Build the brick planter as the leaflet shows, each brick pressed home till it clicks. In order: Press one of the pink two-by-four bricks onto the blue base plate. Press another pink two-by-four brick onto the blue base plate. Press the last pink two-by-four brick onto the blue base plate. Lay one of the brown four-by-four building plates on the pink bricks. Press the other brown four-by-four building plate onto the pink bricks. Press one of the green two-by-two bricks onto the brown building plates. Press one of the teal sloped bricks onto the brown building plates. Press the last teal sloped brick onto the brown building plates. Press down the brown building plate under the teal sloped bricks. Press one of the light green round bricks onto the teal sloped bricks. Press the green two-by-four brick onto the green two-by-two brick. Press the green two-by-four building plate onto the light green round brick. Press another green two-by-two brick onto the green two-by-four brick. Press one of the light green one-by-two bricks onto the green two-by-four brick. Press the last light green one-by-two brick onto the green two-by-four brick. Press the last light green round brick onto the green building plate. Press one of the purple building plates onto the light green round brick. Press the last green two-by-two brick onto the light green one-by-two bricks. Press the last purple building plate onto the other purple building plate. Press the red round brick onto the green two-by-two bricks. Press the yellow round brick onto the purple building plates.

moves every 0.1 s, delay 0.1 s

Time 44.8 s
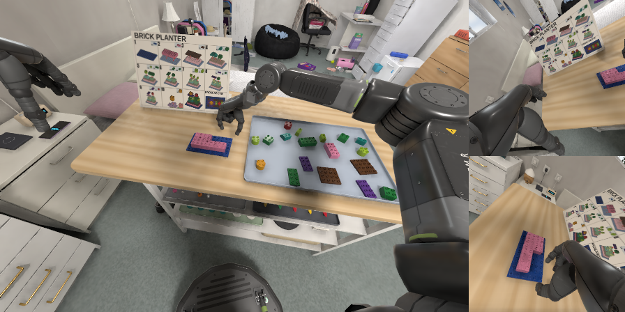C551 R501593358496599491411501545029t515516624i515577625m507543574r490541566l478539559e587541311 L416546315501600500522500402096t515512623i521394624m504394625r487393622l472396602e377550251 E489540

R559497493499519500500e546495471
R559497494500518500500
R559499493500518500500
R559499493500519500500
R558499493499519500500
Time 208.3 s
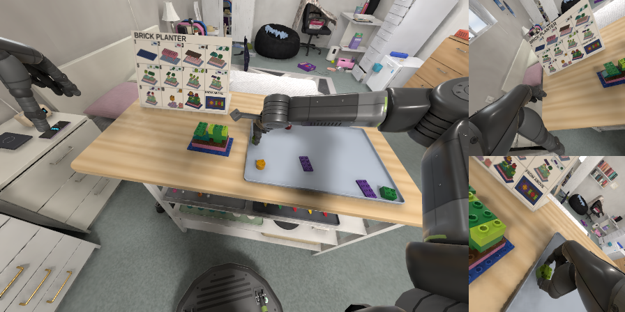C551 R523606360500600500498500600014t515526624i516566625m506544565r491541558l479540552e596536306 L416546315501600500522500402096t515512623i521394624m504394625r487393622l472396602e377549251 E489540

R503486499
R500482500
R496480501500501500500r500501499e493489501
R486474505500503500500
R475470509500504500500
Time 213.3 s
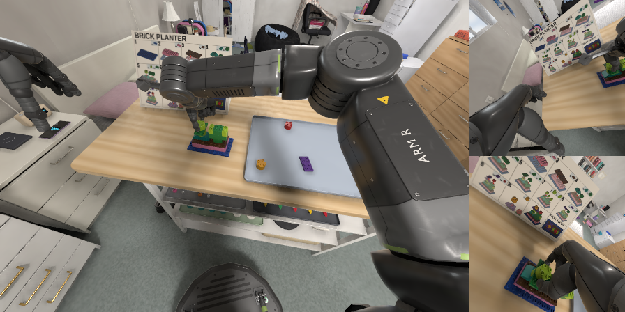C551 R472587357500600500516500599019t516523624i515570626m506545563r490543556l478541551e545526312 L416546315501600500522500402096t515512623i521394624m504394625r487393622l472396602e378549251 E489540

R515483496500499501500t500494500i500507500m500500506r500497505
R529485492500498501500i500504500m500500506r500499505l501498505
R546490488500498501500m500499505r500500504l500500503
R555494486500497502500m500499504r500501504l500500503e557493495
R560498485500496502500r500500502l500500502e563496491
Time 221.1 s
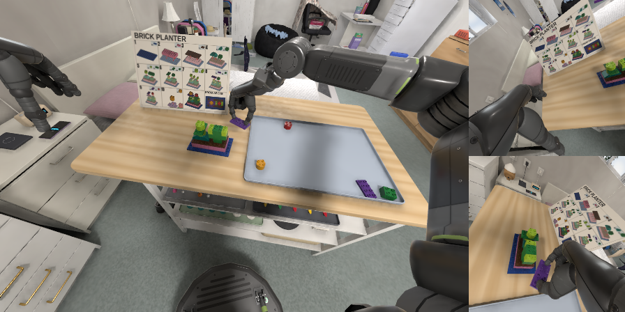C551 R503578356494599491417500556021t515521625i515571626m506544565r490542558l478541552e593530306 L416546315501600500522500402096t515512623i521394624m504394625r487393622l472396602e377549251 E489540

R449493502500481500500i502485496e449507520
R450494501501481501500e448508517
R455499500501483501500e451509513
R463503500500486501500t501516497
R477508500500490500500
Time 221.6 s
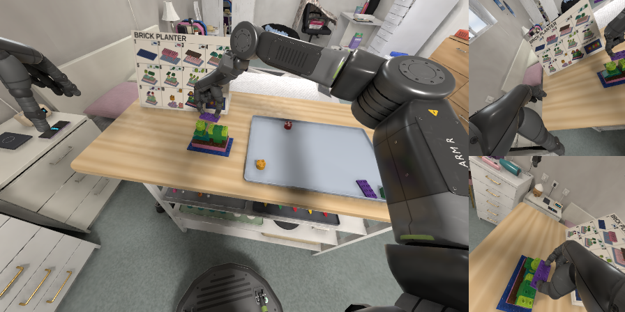C551 R479576356497599490404500527022t515521625i514570626m506545563r490543556l478542551e568533314 L416546315501600500522500402096t515512623i521394624m504394625r487393622l472396602e377549251 E489540

R488510499500493500500
R497507499
R500503499t501512498i502489498
R501499499501500501500t501508499i502492499m500500501
Rm500499502r500499501l500499501
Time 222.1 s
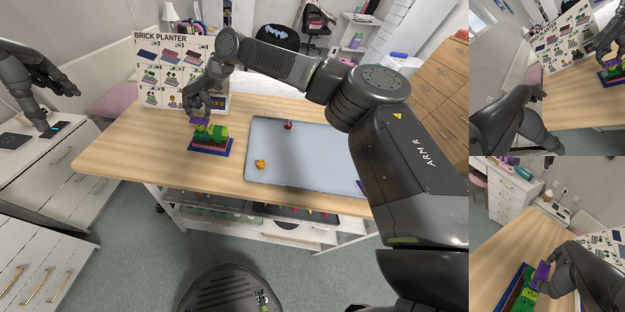C551 R472580356498599489401500516022t515521625i514570626m506545563r490543556l478542551e560537315 L416546315501600500522500402096t515512623i521394624m504394625r487393622l472396602e377549251 E489540

Rr500499502l500499502
Rt500508498m500499502
hold
hold
R503499500
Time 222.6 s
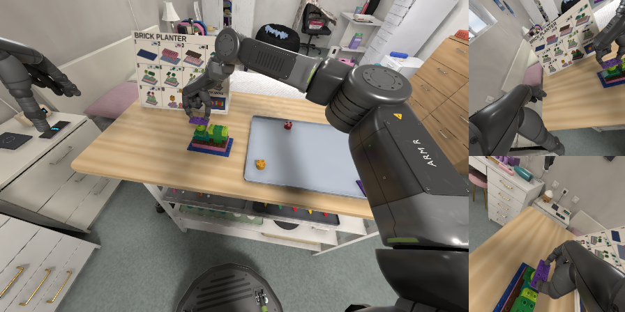C551 R472579356498599490401499516021t515521625i515570626m506544565r490542558l478541553e561537315 L416546315501600500522500402096t515512623i521394624m504394625r487393622l472396602e377549251 E489540

hold
hold
hold
R501500498500501499500
R500501498500502499500
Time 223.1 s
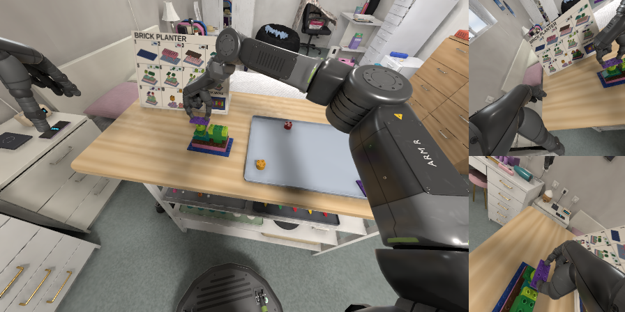C551 R472580357498599490401499516021t515521625i515570626m506544565r490542558l478541553e561537315 L416546315501600500522500402096t515512623i521394624m504394625r487393622l472396602e377549251 E489540

hold
R501500499
R501501499
R501503499
R501505499
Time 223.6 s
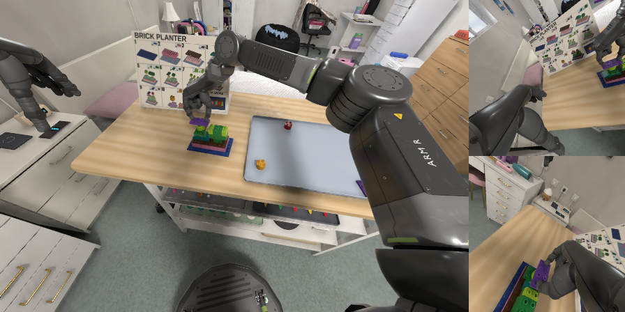C551 R472581356499599490402500518021t515521625i515570626m506544565r490542558l478541553e561537315 L416546315501600500522500402096t515512623i521394624m504394625r487393622l472396602e377549251 E489540

R501507499
R501510499499500499500t501509499
R501513499499500498500t501511499i501491498
Rt501512498i501489497m500501499r499500499l501500499
R502510499t501514497i501488497m500501498l500501499
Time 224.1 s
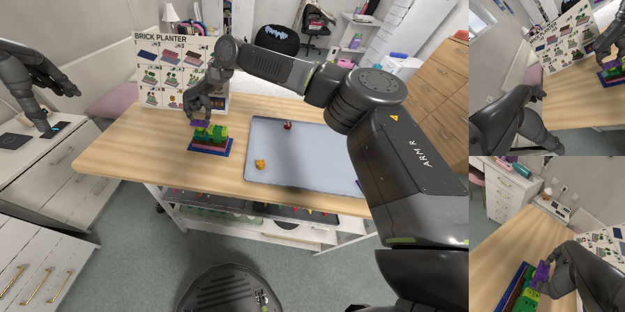C550 R471582357499599490402501518022t515520625i515570626m506544565r490542558l478541553e560538316 L416546315501600500522500402096t515512623i521394624m504394625r487393622l472396602e377550251 E489540

Rt501516497i501487497r500501498
Rt502517497i502486497l500501499
Rm500500499
R502507499t502515497i502488497m500499500
R502501499500500500500t501507499i501496499m500499504r500498503l500499501
R503498499500500501500t500499500i500504500m500499509r500498507l501499504
R502497499t500496500i499507500m500501508r500498508l501498505
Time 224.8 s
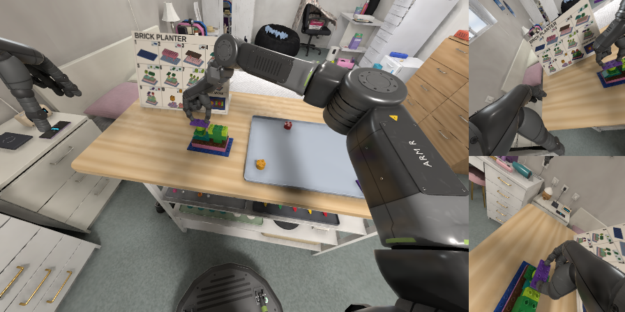C551 R472582357499599490402501518022t515520625i516570625m506544565r490542558l478541552e560538316 L416546315501600500522500402096t515512623i521394624m504394625r487393622l472396602e377550251 E489540

R502493498t500495500i499508500m500500506r500499506
R501489498t500494500m500500504r500499503
R509487496t500501500i500499500r500500502l500500502e507491498
R522488492l500500502
R538491487501501500500
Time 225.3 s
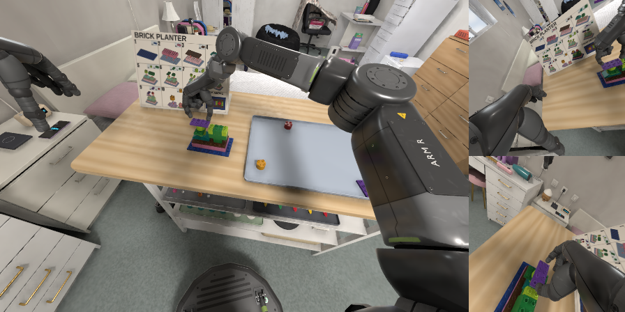C551 R474578356498599490402500518029t515517625i515577625m506544574r490540565l479540557e562536315 L416546314501600500522500402096t515512623i521394624m504394625r487393622l472396602e378549251 E489540

R550495482501502500500l500500502
R556499480501502500500i500499500e557498484
R557502479501502499500e554499481
R557503479l500499501e553501477
R556504479500502499500
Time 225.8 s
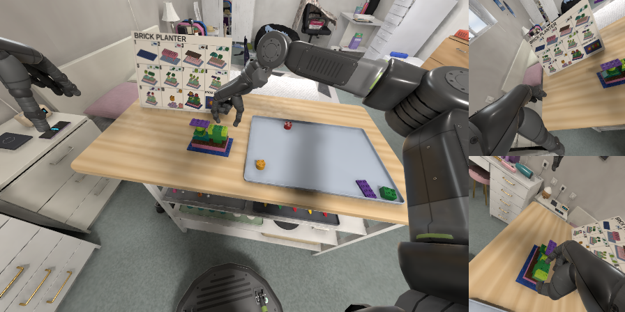C551 R498578348498600492402500521026t515519625i515575625m506544575r490541566l478540559e587534309 L416546315501600500522500402096t515512623i521394624m504394625r487393622l472396602e377549251 E489540

R556504480500502500500
R556505480500502500500
R556505480501502499500
R556505479e540509463
R556505479500501499500e537508460
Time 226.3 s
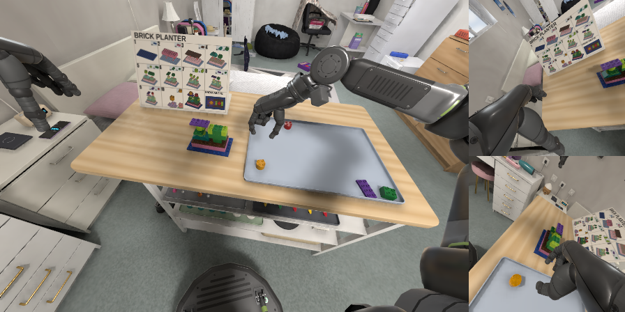C551 R526580339499600494403500525025t515519625i515574625m507544575r490541566l478539560e612539295 L416546315501600500522500402096t515512623i521394624m504394625r487393622l472396602e377549251 E489540

R556506480500502500500
R555506480
R556507480501502499500
R555506480
R554507480501502499500
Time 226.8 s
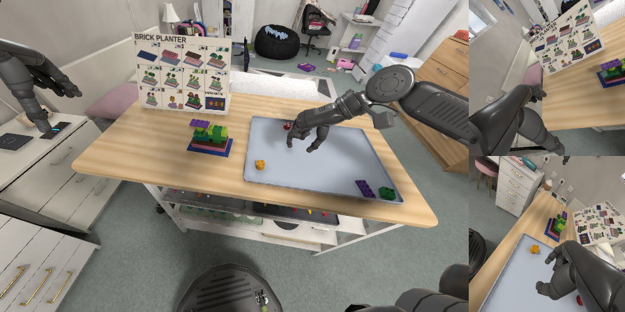C550 R554584330499600496404500528025t515519625i515574625m507544575r490541566l478539560e629546274 L415546315501600500522500402096t515512623i521394624m504394625r487393622l472396602e377550251 E489540

R555507479
R555507479501502499500
R555507480e509514458
R555508480500502499500e507514460
R555509480500502500500e505514462
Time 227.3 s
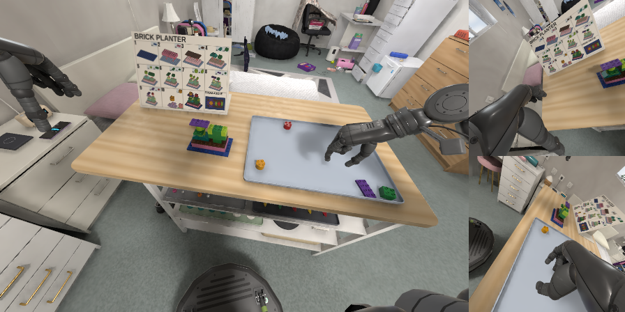C551 R582588321499600497405500531025t515519625i515574625m507544575r490541566l478539560e637552251 L415546315501600500522500402096t515512623i521394624m504394625r487393622l472396602e377549251 E489540

R555508480501502499500e503512464
R555510479501502499500e500511468
R554510480501502499500
R550511482
R544511484501502499500
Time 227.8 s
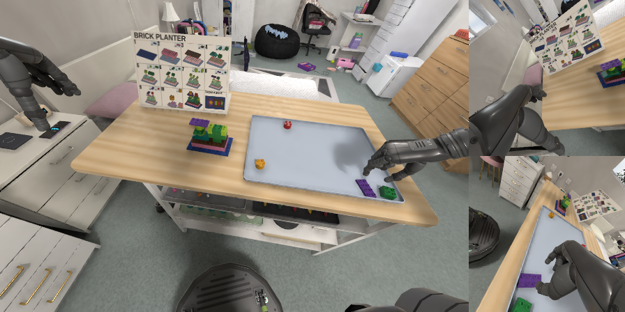C551 R609593312499600499406499534025t515519625i515574625m507544575r490541566l478539560e638558234 L415546315501600500522500402096t515512623i521394624m504394625r487393622l472396602e377549252 E489540

R532510487
R522509491
R512507495
R505503498
hold
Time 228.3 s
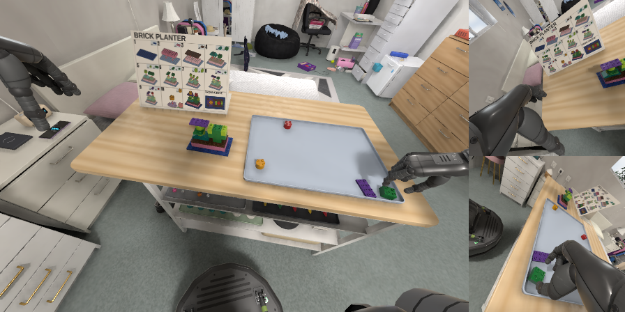C551 R622598307500600500406500535025t515519625i515574625m507544575r490541566l478539560e638559227 L415546315500600500522500402096t515512623i521394624m504394625r487393622l472396602e377549252 E489540

hold
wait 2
R498499500
R497499500
R497499500
hold
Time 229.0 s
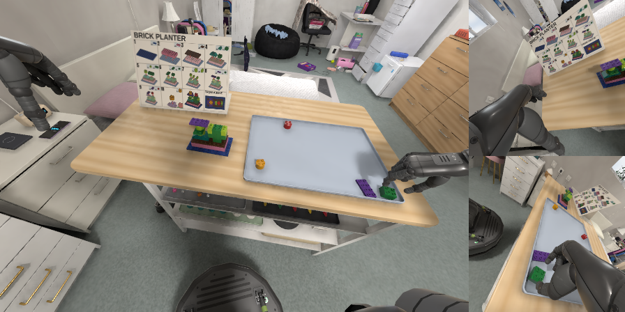C551 R622598308500600500406500535025t515519625i515574625m507544575r490541566l478539560e638559227 L415546315500600500522500402096t515512623i521394624m504394625r487393622l472396602e377549252 E489540

hold
R499504499
R499510499e500504499
R500514499
R500514500
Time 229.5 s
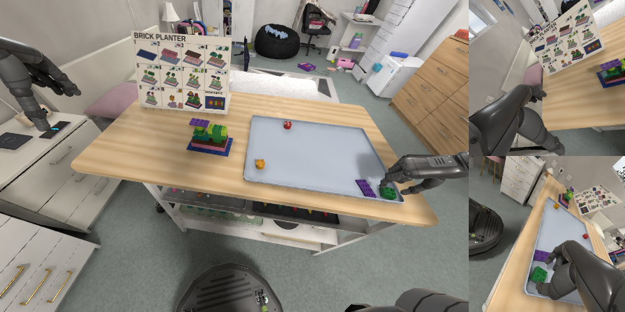C550 R622601308500600500406500535025t515519625i515574625m507544575r490541566l478539560e638559227 L415546315500600500522500402096t515512623i521394624m504394625r487393622l472396602e377550252 E489540

R500511500
R499507499
hold
hold
R499499500
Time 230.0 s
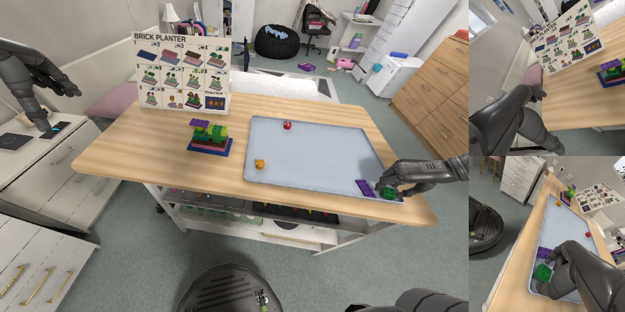C550 R622606308500600500406500535025t515519625i515574625m507544575r490541566l478539560e638560227 L415546315500600500522500402096t515512623i521394624m504394625r487393622l472396602e377550252 E489540

Rt500506500i500495500
hold
Ri500495500
Rt500505500i500495500
Rt500505500i500495500
Rt500501500i500498500
Rt501514496i502486496m500500498r500500499l501500498
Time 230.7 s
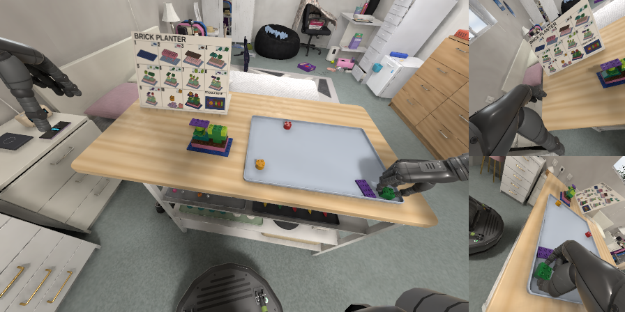C550 R622606308500600500406500535016t515525625i515569626m507544575r490541566l478539560e638560227 L415546315500600500522500402096t515512623i521394624m504394625r487393622l472396602e377550252 E489540

Rt503528490i505473490m500500497r500500497
Rt504538483i506464483l501500497
Rt504536484m500500497r500500497
Rt505536485i503464483m500500497r500500497l501500497
Rm500500497
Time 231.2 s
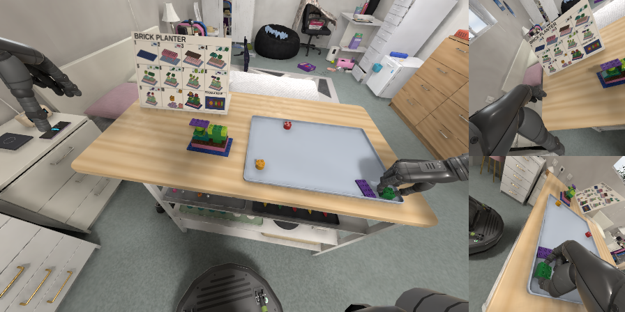C550 R622606308500600500406500535013t514528624i517567625m507544571r490540563l479539557e638560227 L415546315500600500522500402096t515512623i521394624m504394625r487393622l472396602e377550252 E489540

Rm500500497r500500497l501501498
Rt506536484m500500497r500500497l500500498
hold
R499498499m500500497r499501497l500500498
R499496500
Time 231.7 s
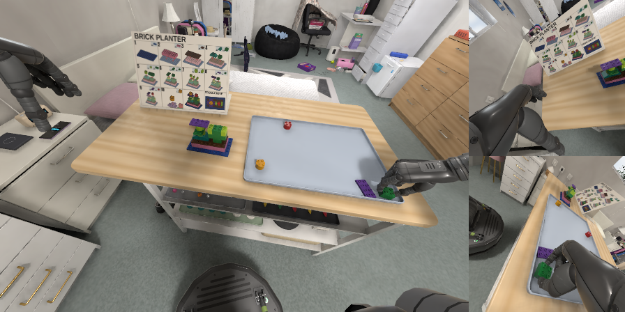C550 R622606308500600500406500535013t515528624i515567625m507544566r491540559l479539554e638560227 L415546315500600500522500402096t515512623i521394624m504394625r487393622l472396602e377550252 E489540

R499493501m500500497
R498489502m500501498r500501499l500501499
R497486502
R493483503500502500500
R487481505500505500500r500501499l500501499
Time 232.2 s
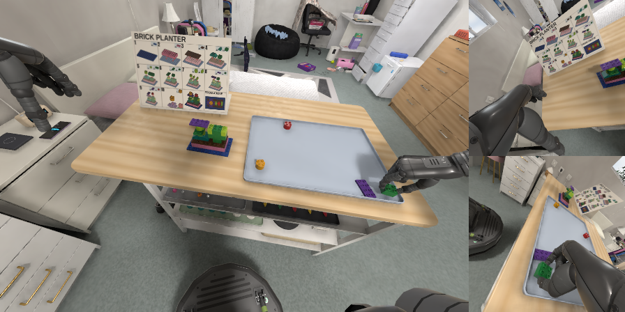C550 R621602309500600500407500536014t516528624i515567625m507545563r490542557l479540552e638560228 L415546315500600500522500402096t515512623i521394624m504394625r487393622l472396602e377550252 E489540

R475479509500509500500
R462479513500512500500
R451480516500514500500e501498509
R446482518501516500500e501498513
R444484519501517500500e501495519
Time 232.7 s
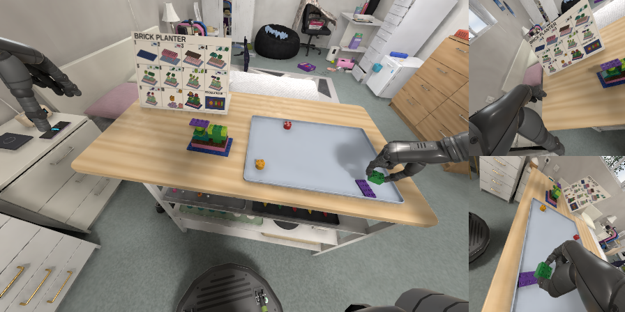C550 R605592314500600499414501552014t516528624i515567625m507545563r490542556l478541551e638558230 L415546315500600500522500402096t515512623i521394624m504394625r487393622l472396602e377549252 E489540

R444485520501517500500e502493524
R444487519500516501500
R443488520500517501500
R442490520500517501500
R442490520501517500500
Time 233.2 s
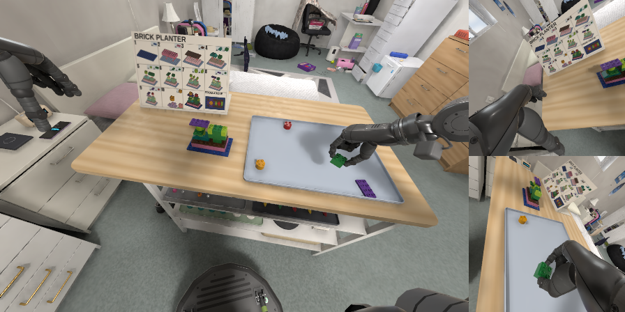C550 R577586324500600500433501574014t516528624i515567625m507545563r490542556l478541551e638554243 L415546315500600500522500402096t515512623i521394624m504394625r487393622l472396602e377550252 E489540

R444491519501516500500
R443490519501517501500
R443492519500517501500
R443492519500517500500e468479564
R443493519500517500500
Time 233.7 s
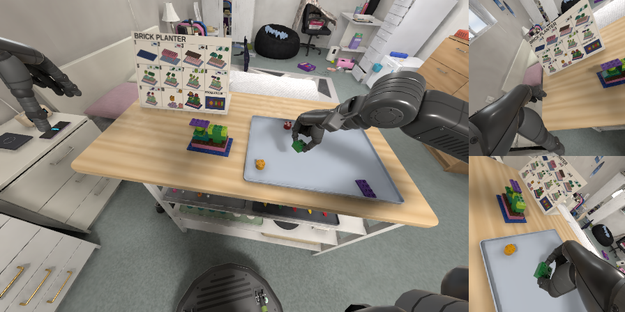C550 R549582333500600500456500590014t516528624i515567625m507545563r490542556l478541551e631547271 L415546315500600500522500402096t515512623i521394624m504394625r487393622l472396602e377550251 E489540

R444492519501517500500
R444494519501516501500
R444494519501516500500
R443495519500517500500e436482545
R443496519500517500500
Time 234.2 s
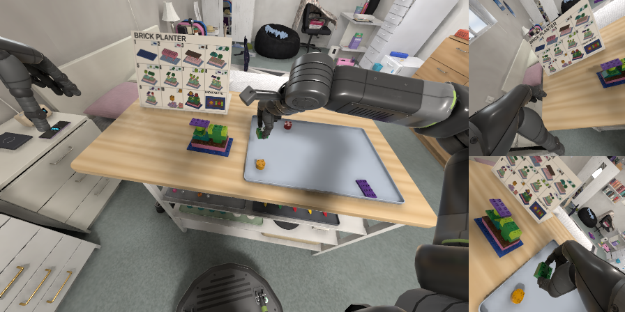C551 R521579342500600500482500598014t516528624i515567625m507545563r490542556l478541551e606537299 L416546315500600500522500402096t515512623i521394624m504394625r487393622l472396602e377549251 E489540

R443497519501516500500
R444498519501516500500
R451500517501514500500
R459502514501512501500
R471504509501509501500e462499506
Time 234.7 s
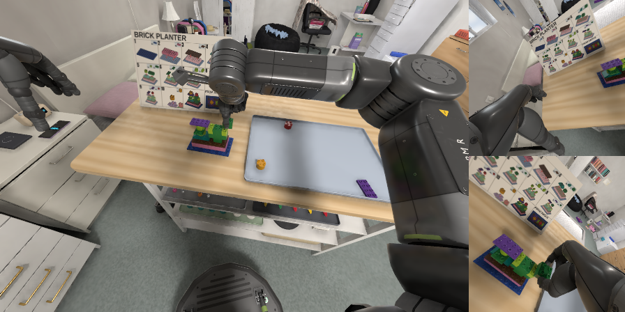C551 R494579351501600500509500600014t516528624i515567625m507545563r490542556l478541551e573532313 L416546314501600500522500402096t515512623i521394624m504394625r487393622l472396602e378549251 E489540

R482505506500506501500
R492502503500503500500
Rt503536485r500501500l500501500
hold
R502499499
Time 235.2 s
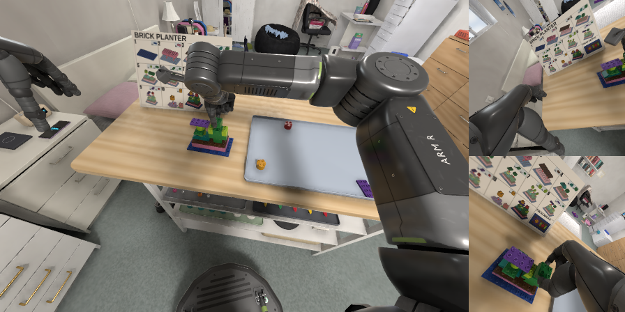C551 R487581354500600500517500599014t516528624i515567625m507545563r490543556l478542551e561532314 L416546315501600500522500402096t515512623i521394624m504394625r487393622l472396602e377549251 E489540

hold
R502500499
R503500499
R503501499
R502502499
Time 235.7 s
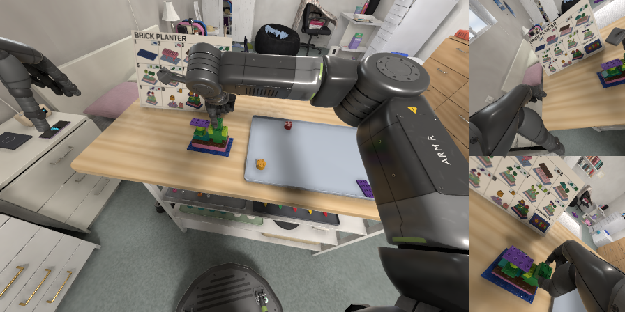C551 R488581353500600500517500599014t515528624i515567625m507545563r490543556l478542551e562532314 L416546315501600500522500402096t515512623i521394624m504394625r487393622l472396602e377549251 E489540

R501503499
R501504499
R501505499
R501506499
R502508499
